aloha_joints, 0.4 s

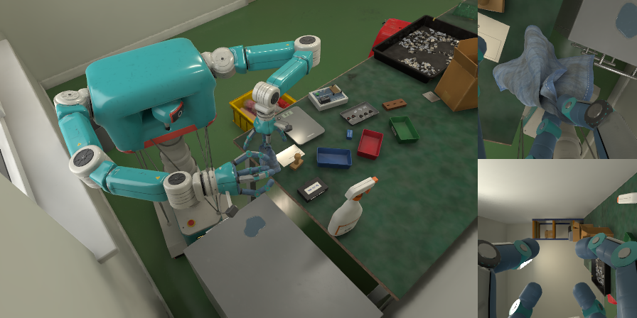R joints 97 18 -63 47 -19 31 -28, 621 164 1151, 21 98 1, -70 16 -70, 44, tips 0 -29 123, 28 0 123, 0 29 123, -28 0 123. L joints 60 86 -47 136 -86 86 54, 346 306 898, 10 -5 -99, 98 -18 10, 0, tips 0 9 125, 75 0 122, 0 -3 127, -75 0 122. Torso joints 348. Camera 1002 -49 1756, -58 22 -79, 41 91 -5
[1.050, 1.510, -0.815, 2.378, -1.498, 1.493, 0.947, 0.00, 0.000, 0.009, 0.125, 0.075, 0.000, 0.122, 0.000, -0.003, 0.127, -0.075, 0.000, 0.122, 1.689, 0.307, -1.097, 0.819, -0.330, 0.535, -0.481, 0.35, 0.000, -0.029, 0.123, 0.028, 0.000, 0.123, 0.000, 0.029, 0.123, -0.028, 0.000, 0.123, 0.348]

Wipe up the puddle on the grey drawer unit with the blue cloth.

[1.106, 1.383, -0.792, 2.269, -1.605, 1.452, 0.739, 0.00, 0.000, -0.024, 0.099, 0.076, 0.000, 0.121, 0.000, 0.043, 0.082, -0.075, 0.000, 0.122, 1.691, 0.307, -1.098, 0.819, -0.330, 0.535, -0.481, 0.35, 0.000, -0.029, 0.123, 0.029, 0.000, 0.123, 0.000, 0.029, 0.123, -0.029, 0.000, 0.123, 0.348]
